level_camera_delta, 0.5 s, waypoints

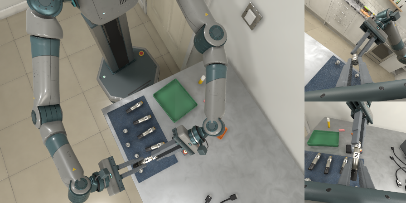R -48 857 -33, 76 57 31, 41 -6 -91, 19. L 15 831 -3, -81 44 -39, -59 -66 47, 18. Camera 1906, 0 97 26, 100 0 0

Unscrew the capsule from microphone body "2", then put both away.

R500500499500499500481 L501500501500500500514
